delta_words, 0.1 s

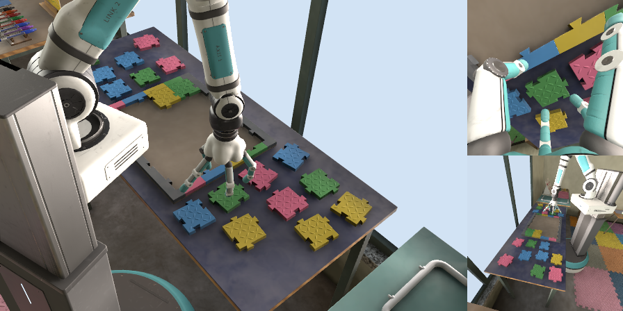R 6 883 824, 0 100 1, 74 0 -67, 98, tips 0 -57 147, 113 -36 129, 33 46 146, -34 46 146, -112 -36 130. Base. Camera 938, 2 70 71, 100 -3 0

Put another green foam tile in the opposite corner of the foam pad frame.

R right 16 down 9 near 28 tipnear 1 cw 5 open 1t500500499i500500501m500500500r500500500l499499500 B500500500
